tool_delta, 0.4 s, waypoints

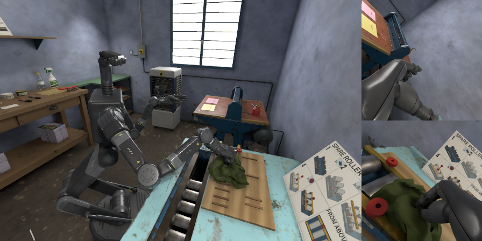R 260 567 714, 20 98 4, 98 -20 -8, 0, tips 13 41 125, 24 50 126, 7 48 126, -10 43 56, -22 42 51. L 18 392 1258, 86 -10 -50, -51 -4 -86, 96, tips 15 12 123, 21 -106 124, 4 -106 125, -13 -107 122, -28 -104 102. Base. Camera 651, 1 42 91, 100 -3 0

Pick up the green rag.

R567515507500500500501t504526489i495487495m497489494r500500500l500500500 L500500499500500500500 B500500500
